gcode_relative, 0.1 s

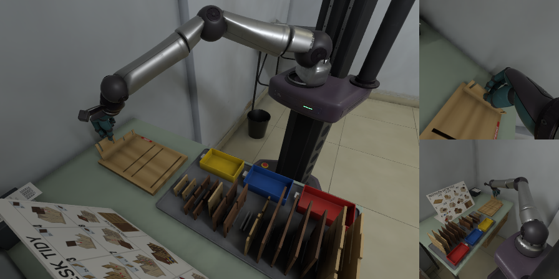R 724 -328 93, 2 -1 -100, 41 -91 1, 0, tips 16 41 124, 22 57 125, 4 55 124, -10 40 66, -21 39 60. Base. Camera 767 361 558, -44 -61 -66, -79 61 -5

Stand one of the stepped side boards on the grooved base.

G91 G1 X0.0 Y0.0 Z0.0 A0.0 B0.0 C0.0 S7.3
